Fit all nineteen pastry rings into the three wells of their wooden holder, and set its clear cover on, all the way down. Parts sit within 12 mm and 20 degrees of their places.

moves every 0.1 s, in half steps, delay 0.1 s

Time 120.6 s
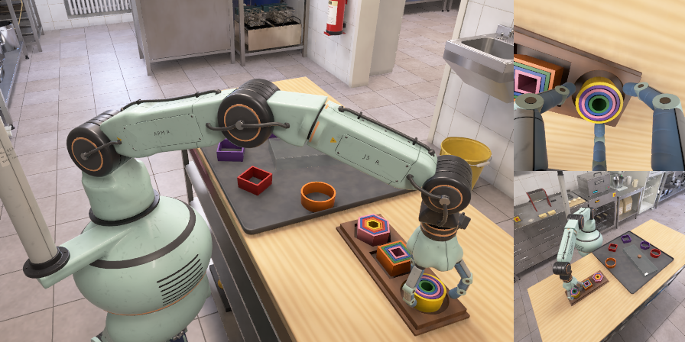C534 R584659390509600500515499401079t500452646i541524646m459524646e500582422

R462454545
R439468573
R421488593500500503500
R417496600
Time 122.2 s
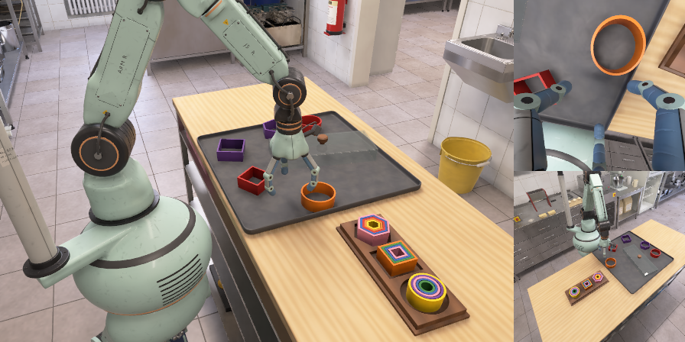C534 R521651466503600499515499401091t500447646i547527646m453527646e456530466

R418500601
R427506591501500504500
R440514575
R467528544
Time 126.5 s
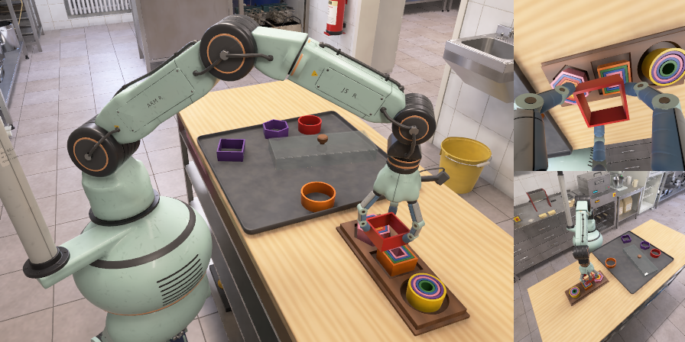C534 R573647419499600501458500409079t500452646i541523646m459523646e493560439

R517514486
hold
hold
hold
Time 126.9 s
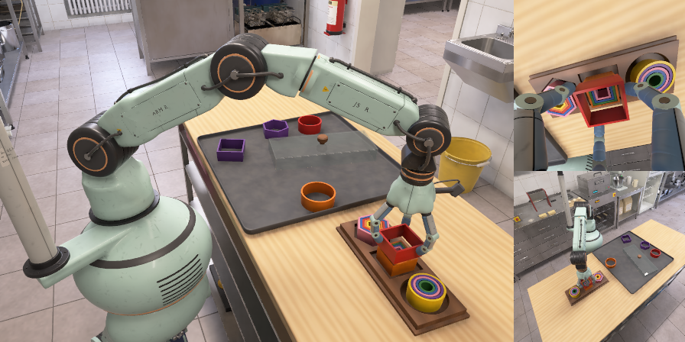C534 R577649415500600500457500410079t500452646i541523646m459523646e496566437

R500504500
R500510500501502502500
R500518500m510492498
R500524500
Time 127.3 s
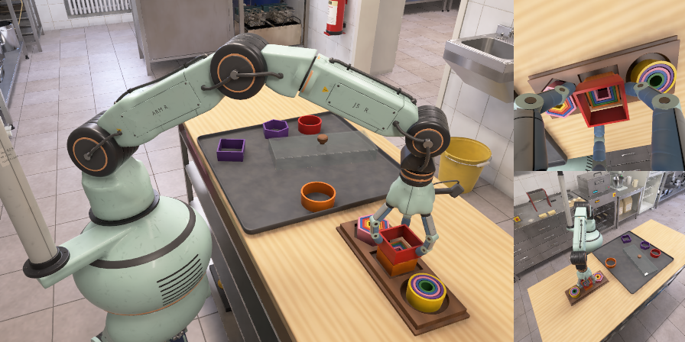C534 R577650415500600500456500410079t500452646i541523646m459523646e496566437

R500526500
R501526502
R501528502
R500528500t500507499i493495499m507495499
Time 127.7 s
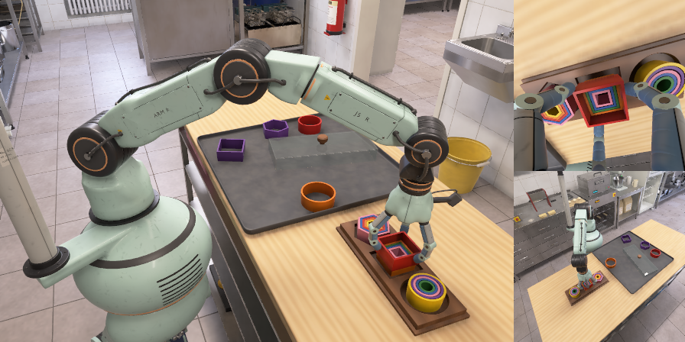C534 R577656415500600500456500410079t500452647i541523646m459523646e498568437

R499520498t500502500i498498500m503498500
R500512500t500499500i501501500m499501500
Rt500497500i503502500m497502500
Rt500495500i504503500m496502500
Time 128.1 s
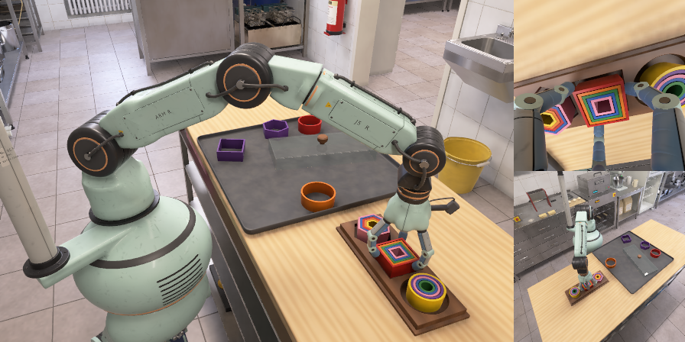C534 R577660415500600500456500410081t500450647i542524647m458523647e499570436

Rt500494500i506503500m494503500
Rt500497500m496503500
R500496500t500502500i499500500m501500500
R500478500i498499500
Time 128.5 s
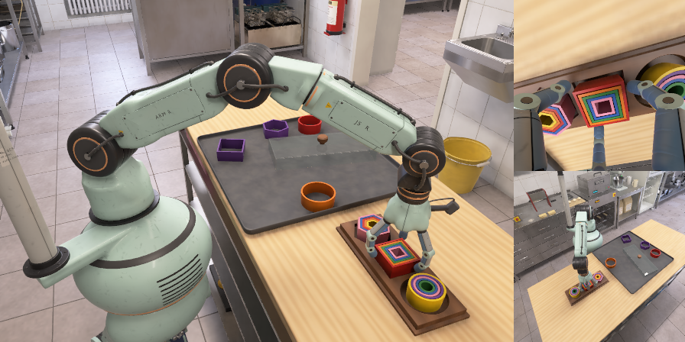C534 R577661415500600500456500410093t500445647i547527647m453527647e499570436

R498458504500498500500m502499500
R490440522500494500500
R481434545500490500500
R468452580500486500500
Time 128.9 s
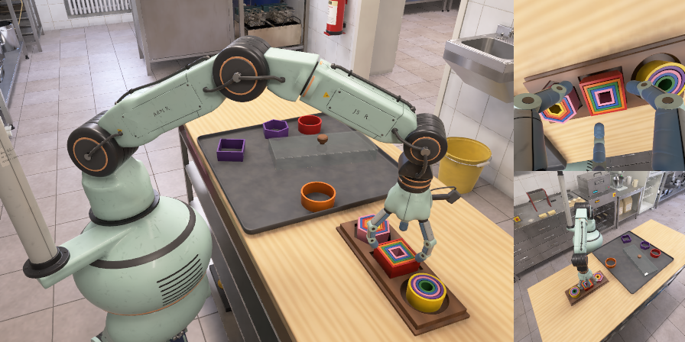C534 R576652417500600500458500409089t500448647i545526647m455526647e496565438

R456478608500482500500
R449494619500480500500
R449498619501478502500
R449498619501474502500
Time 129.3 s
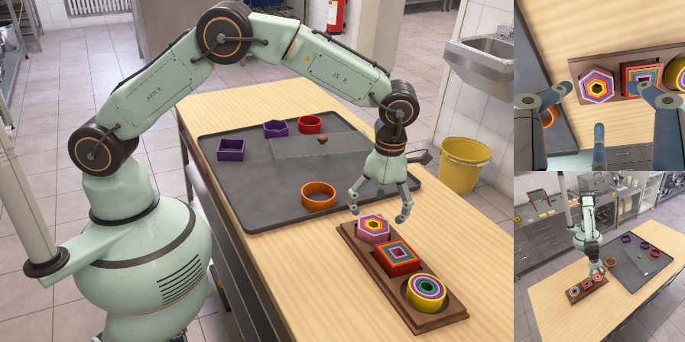C534 R568646438501600500470500405088t500448647i545526647m455526647e488552450

R450500621501472502500
R450500621501472502500
R450500621501472502500
R449500619501470502500
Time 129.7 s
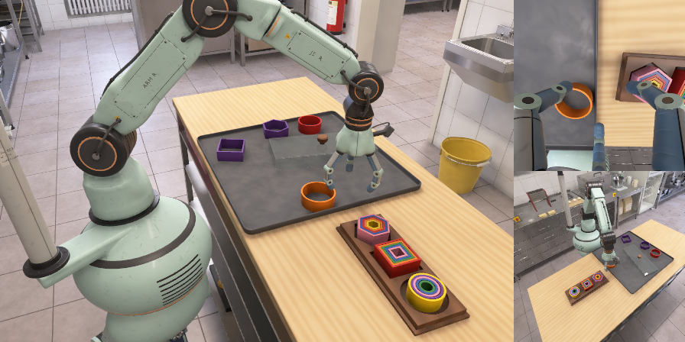C534 R557646464501600500490500401088t500448647i545526647m455526647e480545464

R451500618501470502500
R451498618500470500500
R450500621500468500500
R450500621501470502500
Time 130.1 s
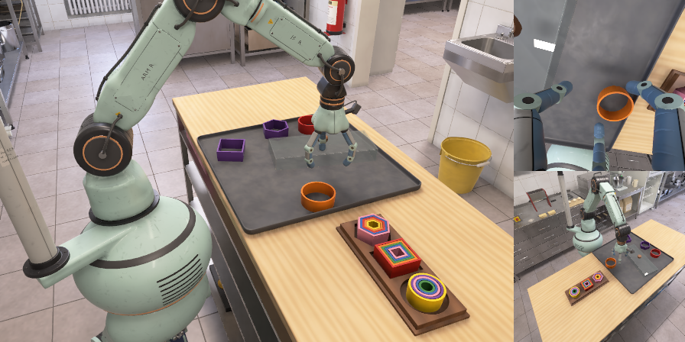C534 R546646491500600499513499401088t500448647i545526647m455526647e472542477

R451500618501470502500
R451500618503470500500
R449500619503472500500
R450500621501474502500
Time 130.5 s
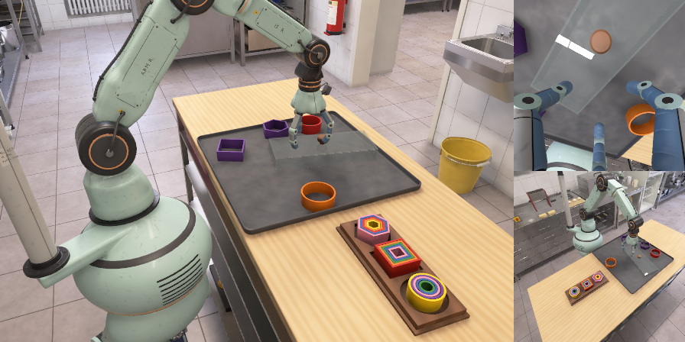C534 R537646514500600499533499406088t500448647i545526647m455526647e465542489

R452502620501476502500
R451512618501478502500
R452522614503478500500
R458536599503482500500
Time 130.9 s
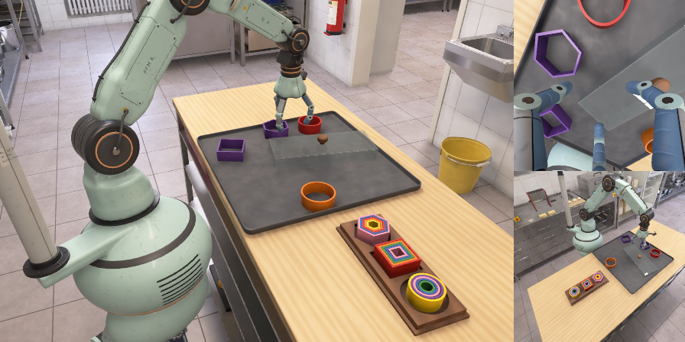C534 R525647544500600499552499415088t500448647i545526647m455526647e461546500

R466544581501488502500
R477540556500492500500
R486530536502494499500
R491516518
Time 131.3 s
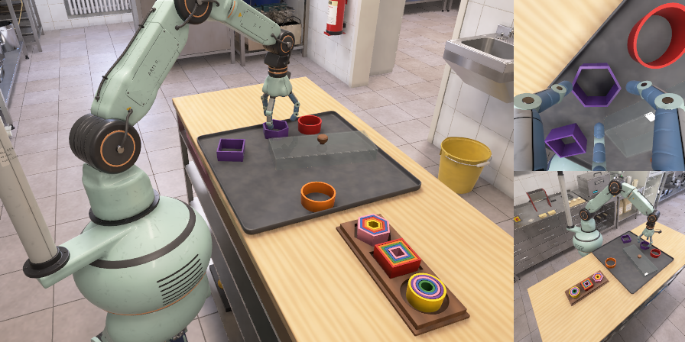C534 R517655562500600499561499421088t500448647i545526647m455526647e460554511

hold
hold
hold
hold
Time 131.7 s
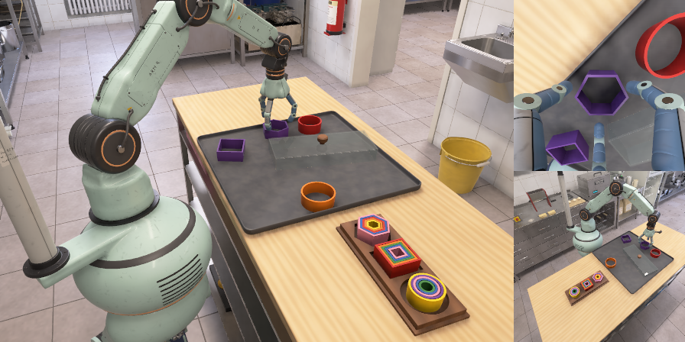C534 R516657564500600500562500422088t500448647i545526647m455526647e460555512

R504506499
R507512499
R506520498
R502522499t500505500i496498500m505498500
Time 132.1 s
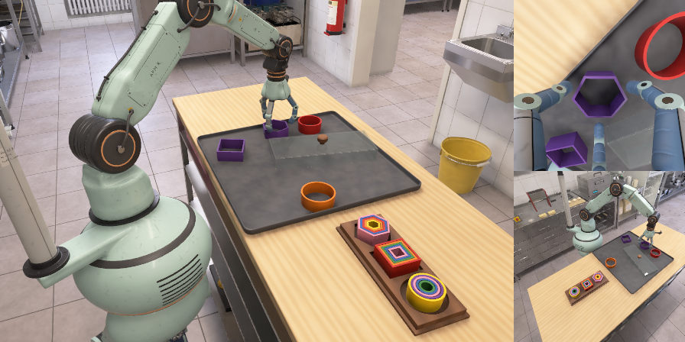C534 R517659564500600500562500422088t500448647i545526647m455526647e461556512

R500520500
R500516500t500505500i496498500m504498500
Rt500505500i496498500m504497500
R500502500t500505500i496497500m504497500
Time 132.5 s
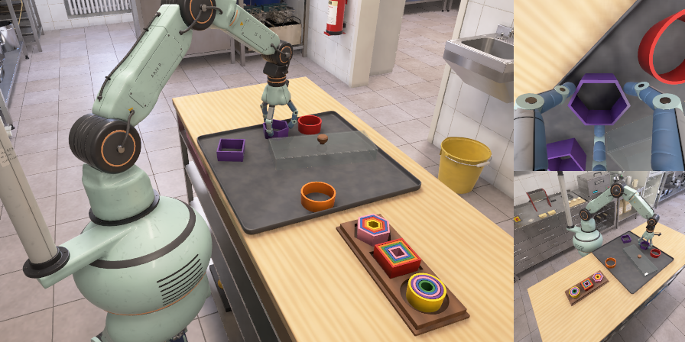C534 R517663564500600500562500422079t500453647i541524647m459524647e462557513

Rt500502500i497498500m503498500
Rt500507499i491494499m510494499
R500498500t500512498i484491497m516490497
R500480500t500514497i482490496m518490496
R500458500m517490496
R502432499i483491496
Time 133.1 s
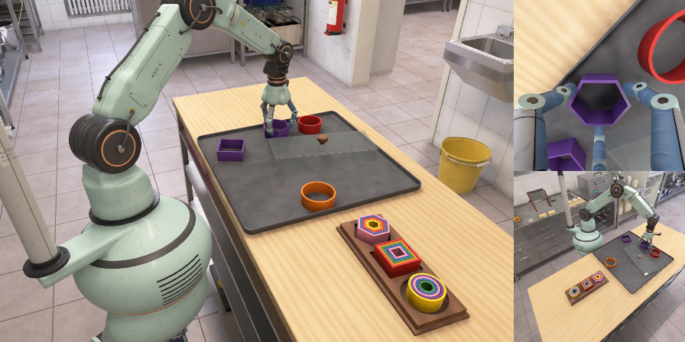C534 R517661564500600500562500422075t500455647i539523647m461523647e462557513

R507416489500502500500
R521432451498504501500
R537458411498506501500
R547480389500508500500
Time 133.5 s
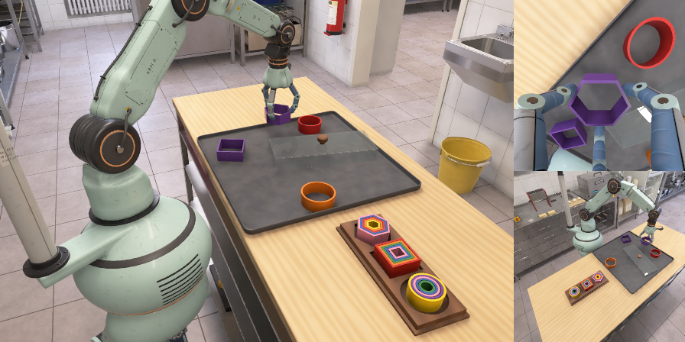C534 R519646559500600500561500421074t500455646i539523647m461523647e459550507

R548494383500508500500
R548498383498508501500
R549500382498508501500
R548500383499510498500
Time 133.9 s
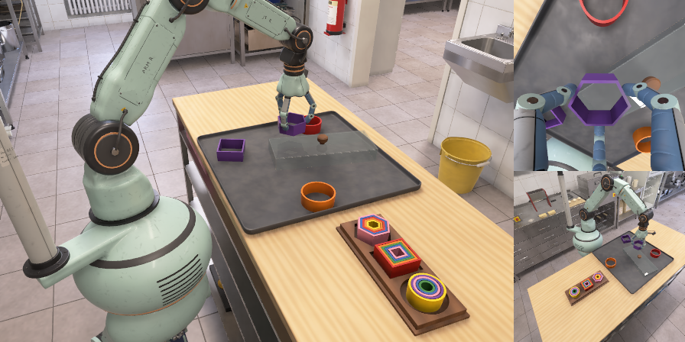C534 R529644534500600501556501417074t500455646i539523647m461523647e462543495

R547500382499510498500
R548500380499510498500
R548500383497510500500
R549500382498512501500
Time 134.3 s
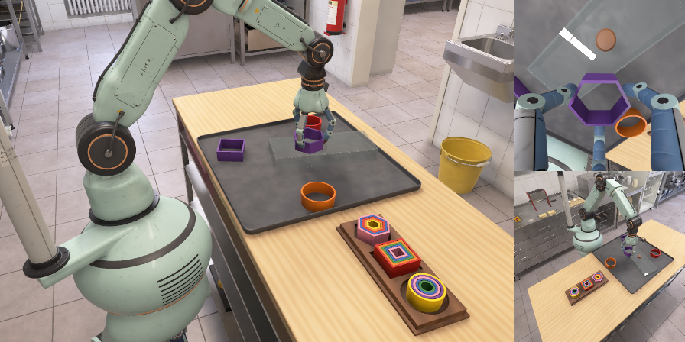C534 R539644508500600501550501413074t500455646i539523647m461523647e467541484

R548500383500512500500
R548500383499510498500
R548500383497510500500
R549500385497510500500
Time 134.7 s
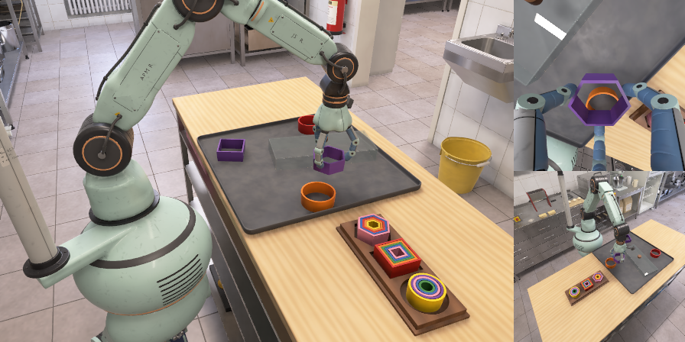C534 R550644482500600501542501409074t500455646i539523647m461523647e474542472

R549502382499508498500
R549500382499508498500
R546502385499508498500
R541510400499506498500
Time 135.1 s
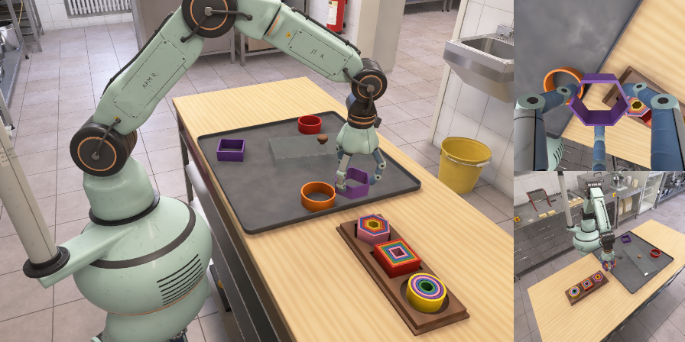C534 R560644456500600500536500407074t500455646i539523647m461523647e482546460

R535520418499504498500
R523528441
R514528464499502498500
R505518485
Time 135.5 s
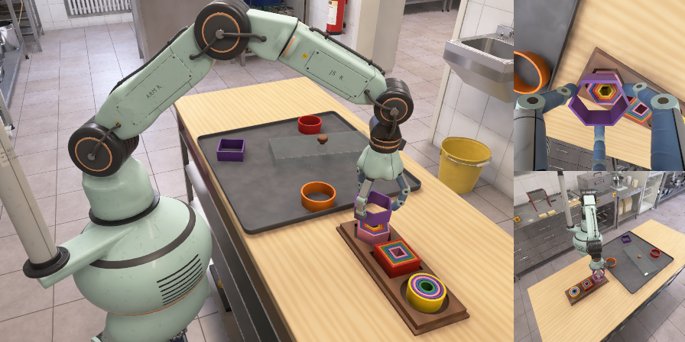C534 R567647439500600500533500406074t500455646i539523647m461523647e489553450

hold
hold
hold
R503504500498500501500
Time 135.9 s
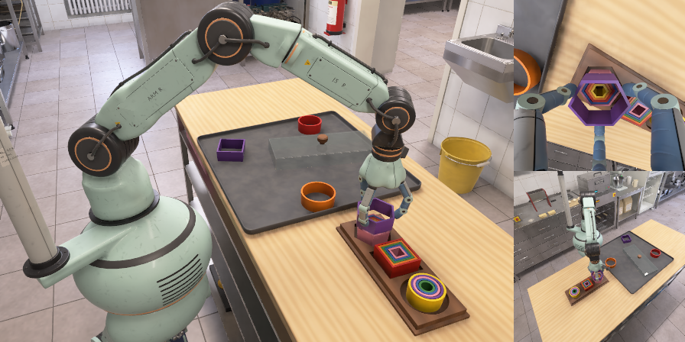C534 R568650436501600500532500405074t500455646i539523647m461523647e490554449

R504512502500500503500
R503520503
R500524500
R500524500
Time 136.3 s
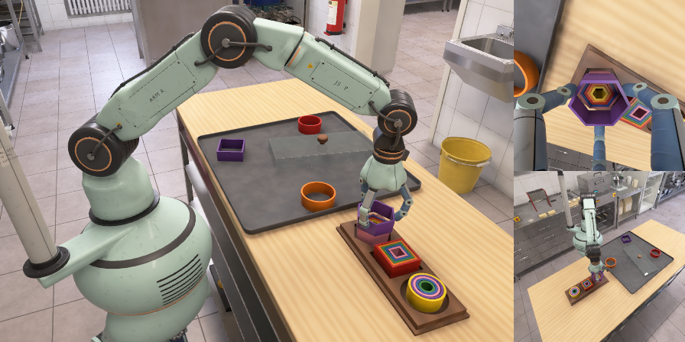C534 R569652436499600500532500405074t500455646i539523647m461523647e491556449

R500526500
R500528500
R500528500t500510498i488492497m513492497
R500520500t500503500i496497500m504497500
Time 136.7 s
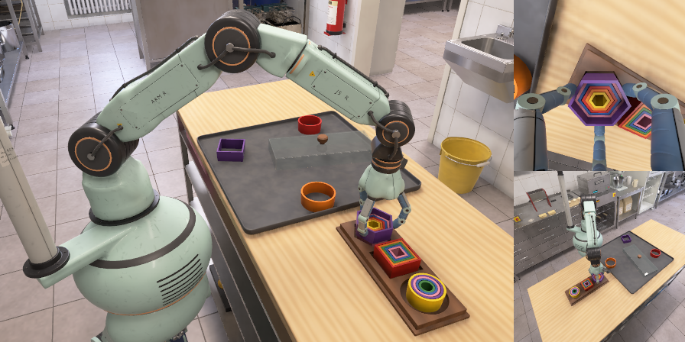C534 R569657436499600500532500405074t500455646i539523647m461523647e493558449

R500510500t500499500i501501500m499501500
Rt500497500i502502500m497502500
Rt500496500i504503500m496503500
Rt500494500i505503500m495503500
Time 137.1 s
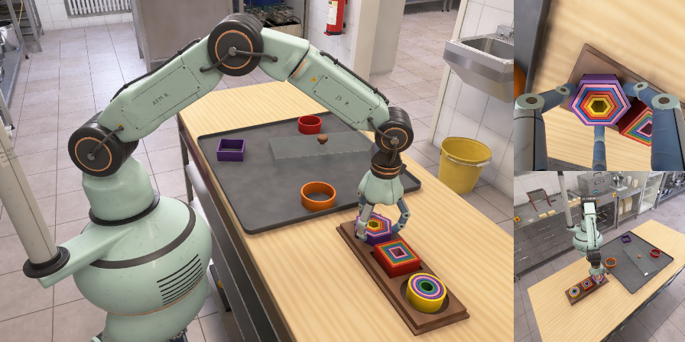C534 R569661436499600500532500405079t500453647i541524647m459524647e494559449

Rt500496500i504502500m497502500
R500498500i502501500m499500500
R500480500
R497460503498498501500t500494500i505503500m495503500
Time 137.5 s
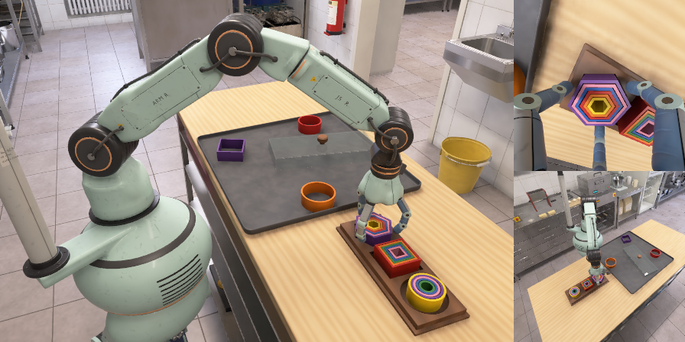C534 R569661436499600500532500405088t500448647i545526647m455526647e494559449

R481448521t500492500i507504500m493504500
R459448545500496500500t500494500
R438464569500494500500
R422484584500492500500
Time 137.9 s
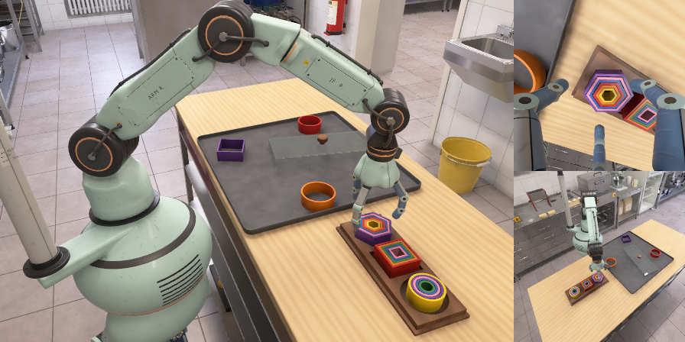C534 R566652439499600499534499406100t500442647i550529647m450529647e488552452

R415496591501490502500
R413498592501490502500
R414500594501488502500
R414500594501488502500
